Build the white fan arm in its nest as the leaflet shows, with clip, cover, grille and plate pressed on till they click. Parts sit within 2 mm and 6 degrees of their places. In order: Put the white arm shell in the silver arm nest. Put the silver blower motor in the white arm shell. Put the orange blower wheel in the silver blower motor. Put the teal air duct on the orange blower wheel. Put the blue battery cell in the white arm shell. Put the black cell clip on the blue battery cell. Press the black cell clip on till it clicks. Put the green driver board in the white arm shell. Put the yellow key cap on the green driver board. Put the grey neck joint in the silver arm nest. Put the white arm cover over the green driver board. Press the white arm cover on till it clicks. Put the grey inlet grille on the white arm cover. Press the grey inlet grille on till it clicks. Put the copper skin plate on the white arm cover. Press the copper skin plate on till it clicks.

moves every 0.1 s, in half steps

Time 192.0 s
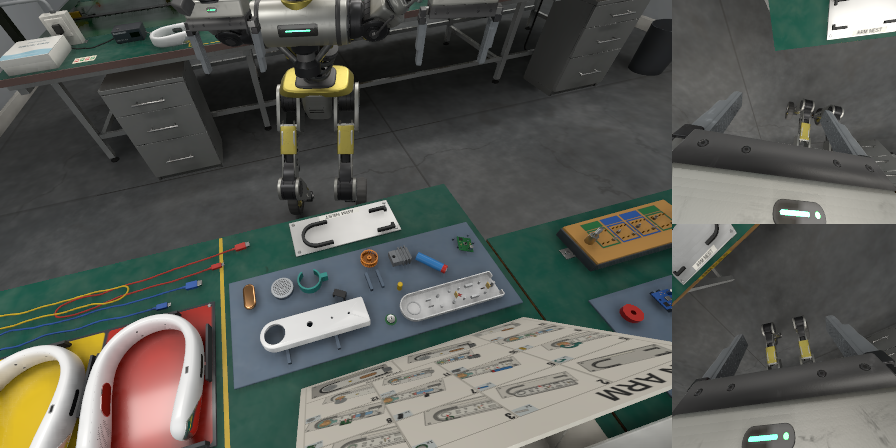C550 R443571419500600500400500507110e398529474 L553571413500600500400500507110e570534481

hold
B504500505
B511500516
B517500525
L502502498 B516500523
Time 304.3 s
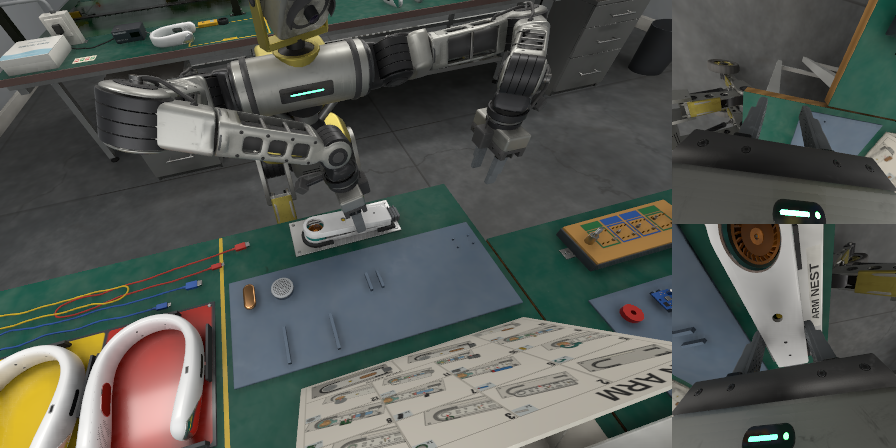C550 R504636368520598505474500596054e430552345 L574620383500600500525500403045e602572449

R500492500
R501478496
R505472480
R509476467
R509486463
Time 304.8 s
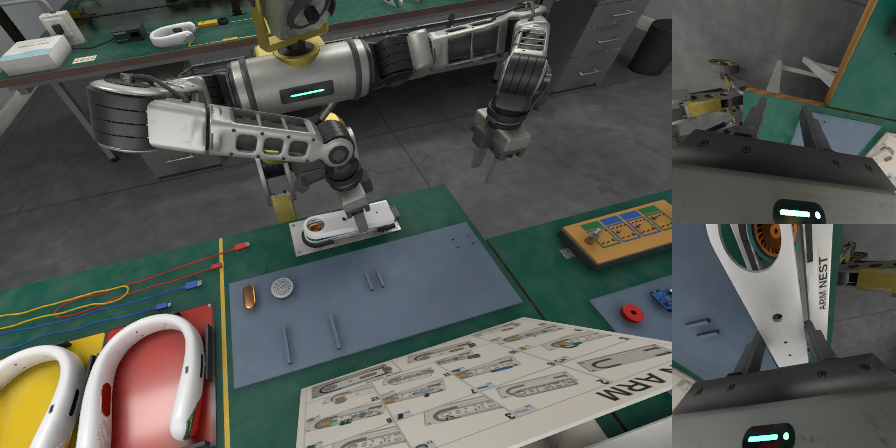C550 R505631364520598506474500597054e429552345 L574620383500600500525500403045e602572449

R509496467
R505500480
hold
hold
hold
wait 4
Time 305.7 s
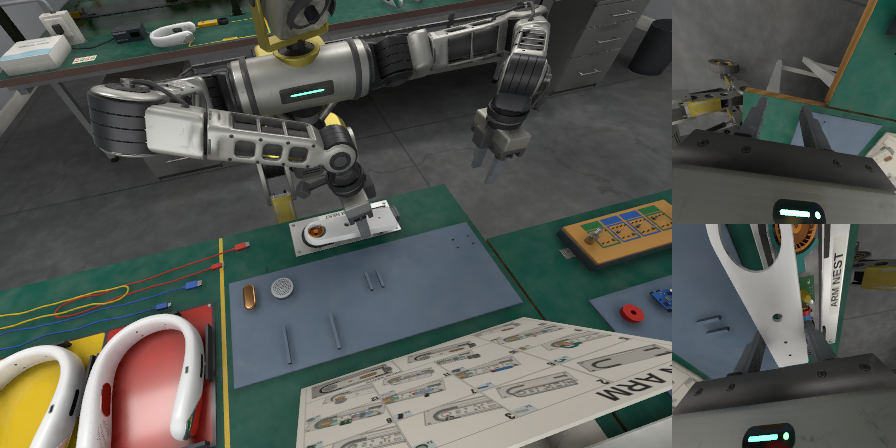C550 R506631359520598506474500596054e428553345 L574620383500600500525500403045e602572449

R498500514507502495500
R494500527513502492500
R491506535513500494500
R491514533508498497500
R495518523
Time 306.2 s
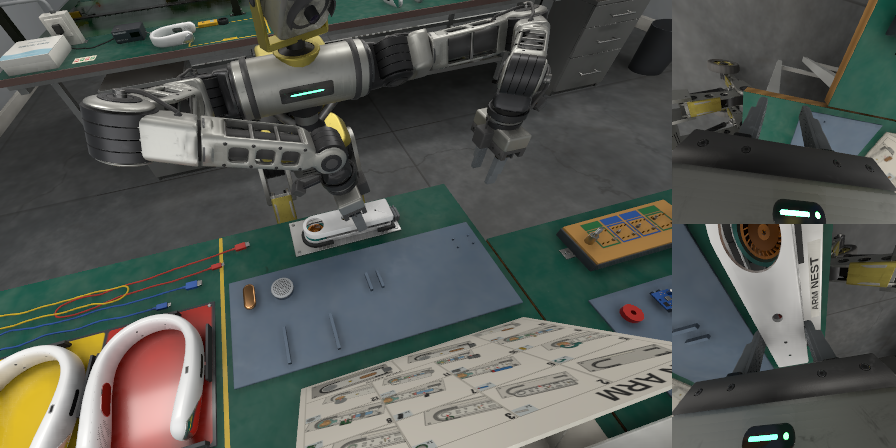C550 R504633366524596514474493596054e425555344 L574620383500600500525500403045e602572449

R496518512
R499514504
R500510500
R500508500
R500506500
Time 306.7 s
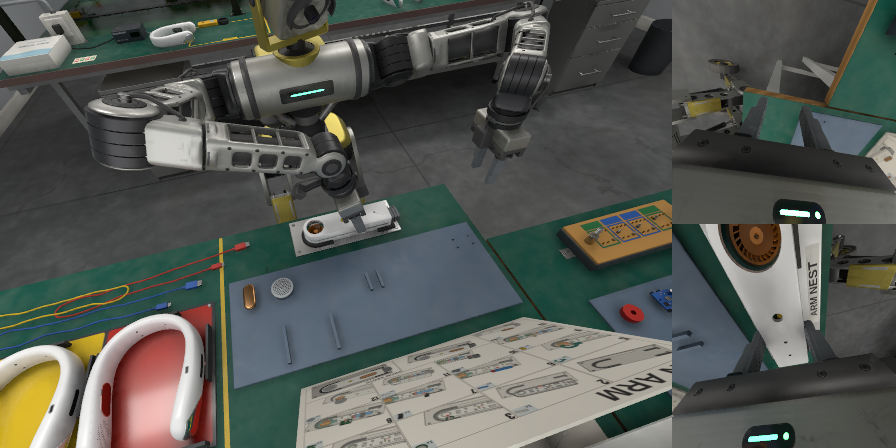C550 R504635367524596514474493596054e426557343 L574620383500600500525500403045e602572449

hold
R500504502
R500506502494500497500
R500506502490500497500e505482507
R500510500492500497500
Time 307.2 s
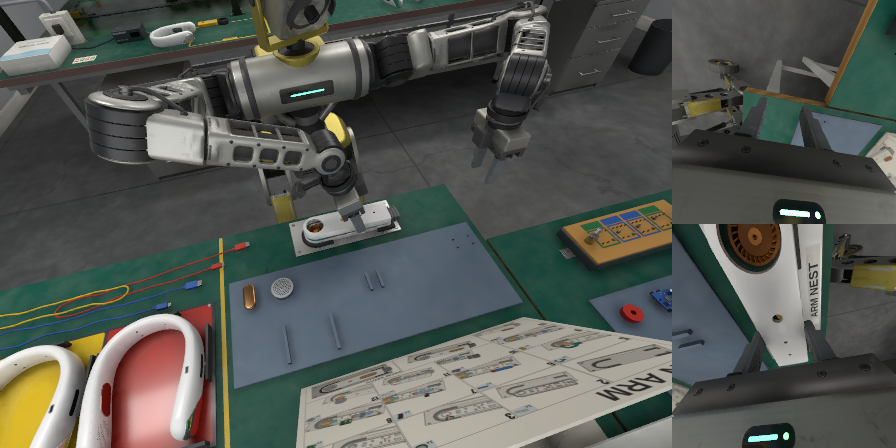C550 R504636368525596510474497596054e426555344 L574620383500600500525500403045e602572449

R500510500494500497500
R500510500
R500510500498500500500
hold
hold
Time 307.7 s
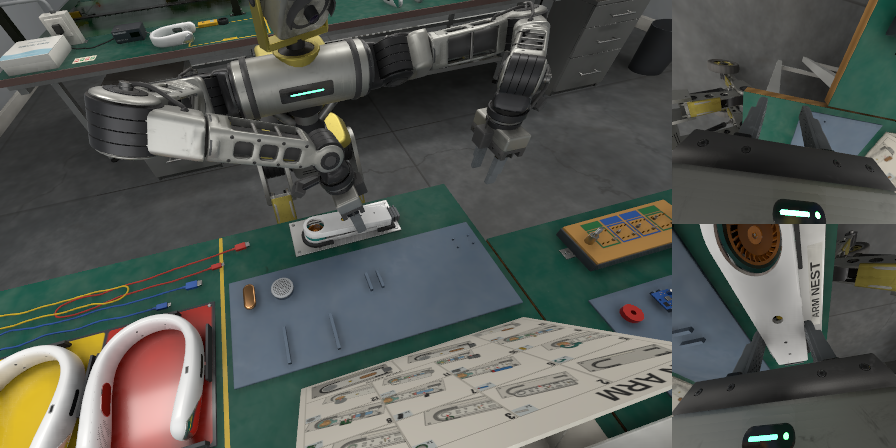C550 R504636368527596507474500596054e427553344 L574620383500600500525500403045e602572449

R498492500
R494474499
R479450491
R456442482
R429460472
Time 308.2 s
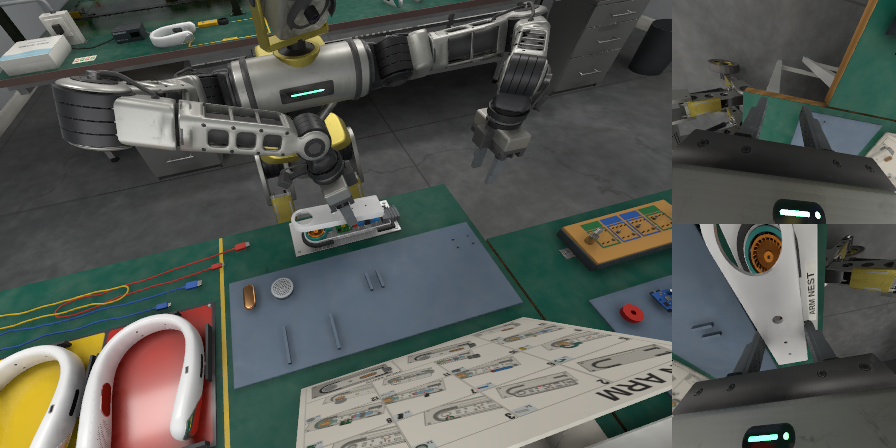C550 R497626365527596507474500597054e419550346 L574620383500600500525500403045e602572449

R412482466e397502516 L498500500
R402492462e392510523 L484502496
R402494462 L467504493500498500497
R401494460 L441506488
R401494460 L422506483
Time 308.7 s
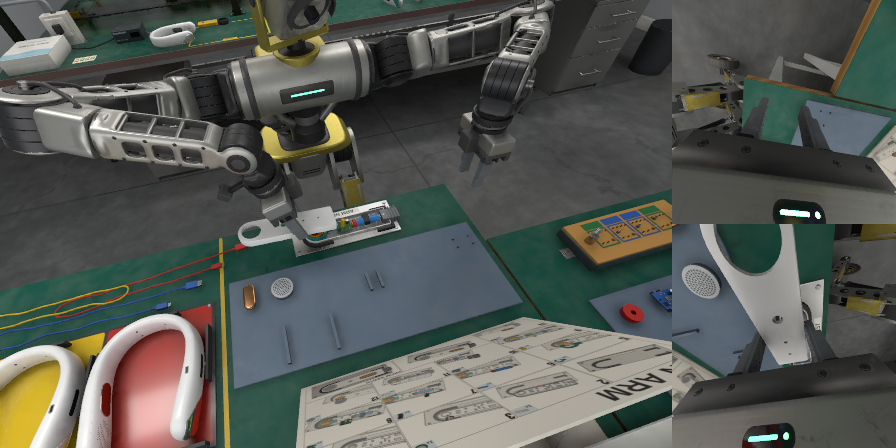C550 R471624354527596507474500597054e389555352 L565621381500600500526500403042e602568445

R400494462 L408508479e484446429
R402494462 L404510479500500500495
R408494463e430530555 L402508478
R416496466 L402508480
R437496473 L402510478
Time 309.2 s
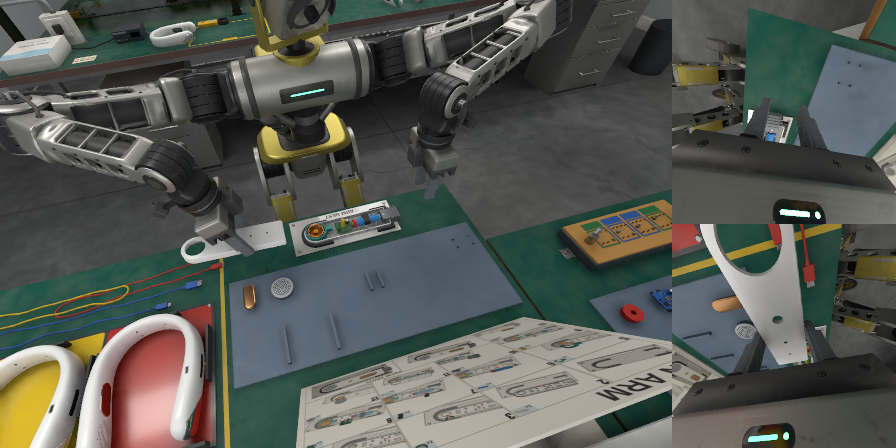C550 R446622345527596508474500596054e366564367 L539623375501600500525500403037e595554422

R458498482 L400510478500500502495
R479498491 L402510478e435468414
L402508478e422462421
L400508478e396434435
L402510476498500502496e373418452
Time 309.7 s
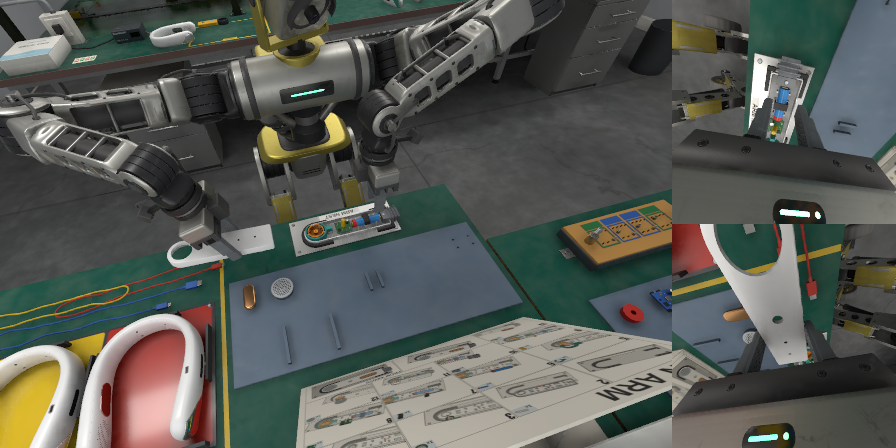C550 R443622343526596507474500596054e363567370 L512626369501600501525500403028e574542399

L410512477e373432466
L420514481e391458473
L443518486e422482479
L467518489e451494487
L487510494
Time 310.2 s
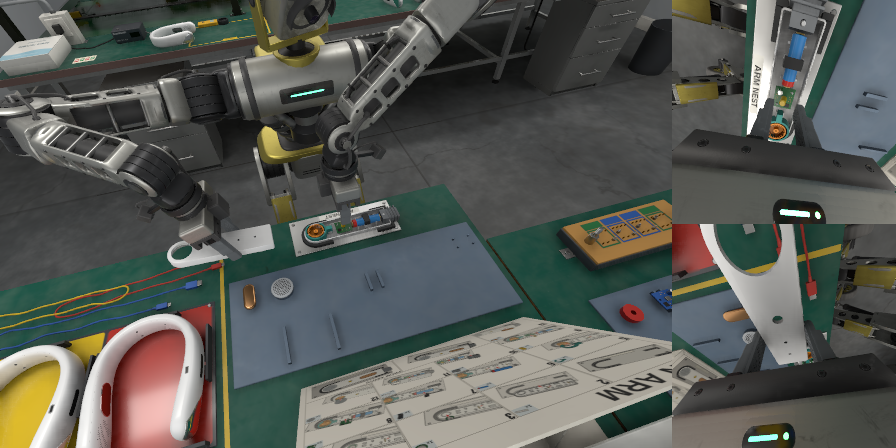C550 R443622343526596507474500596054e363567370 L496630365500600500526500403028e548532391

hold
L500500500
hold
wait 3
L500502500492510501497
L500504498482522501500
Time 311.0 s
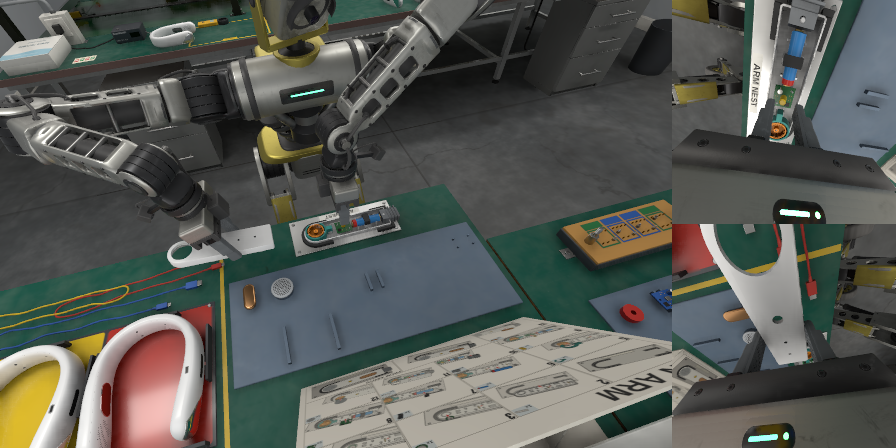C550 R443622343526596507474500597054e363567370 L496631365500600497523498403025e547532392

L500506500480532501497
L500508502486538500494e493488509
L502510502492538497500e496496501
L501512504497536495500
L500516502499526496500
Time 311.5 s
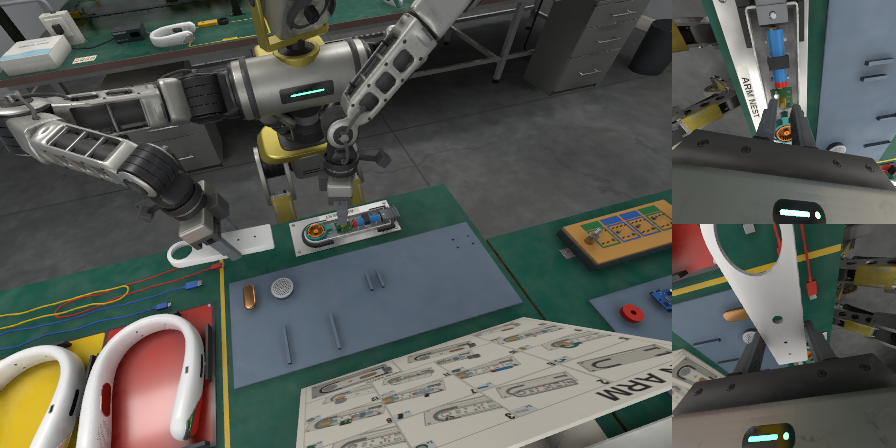C550 R443622343526596507474500597054e363567370 L496633366498599486490486401019e547530393

L500516500500512498481
L500512500500504500500
hold
hold
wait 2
L500512502
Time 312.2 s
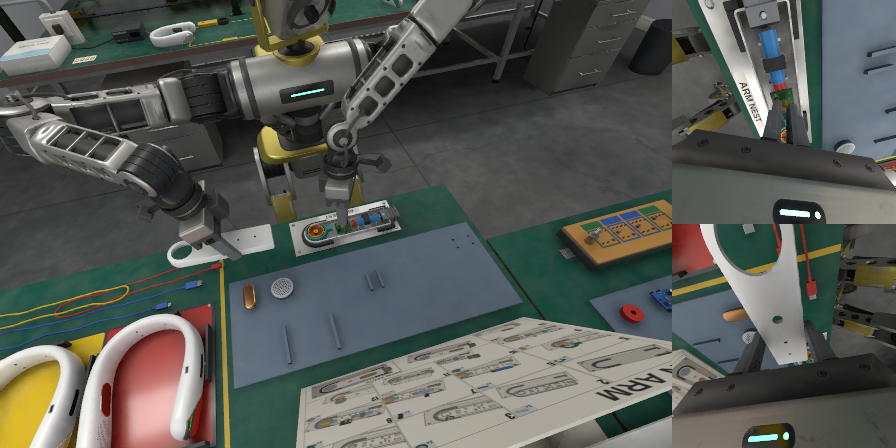C550 R443622343526596507474500597054e363567370 L496634366498599486484486402008e546531392

L500516500
L500520500508500497500
L500522500517500496500
L500524498521498497500
L500526498518498499500
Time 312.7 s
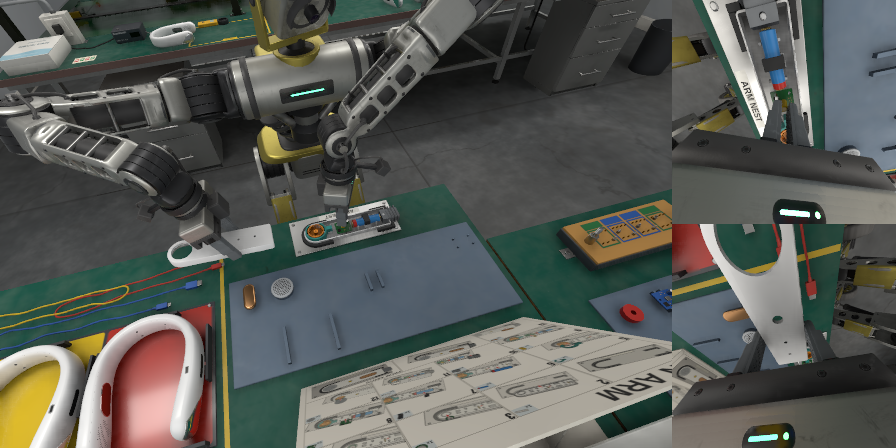C550 R443622343526596507474500597054e363567370 L496634365500600496484496401008e548534389

L500528500512500500500
hold
hold
hold
L500514502
L500504502
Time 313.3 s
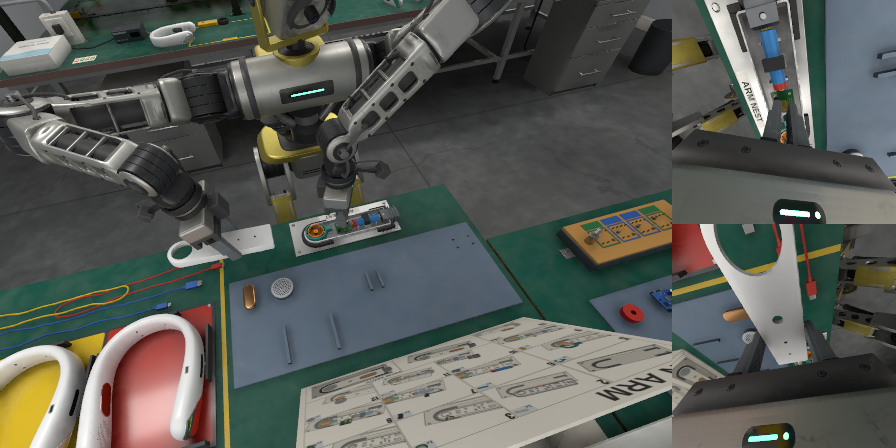C550 R443622343526596507474500597054e363567370 L496635365500600499483499401008e549536388

L500502502
L500502502502498500513
hold
hold
L500500500500500500500
L500498500500498500500
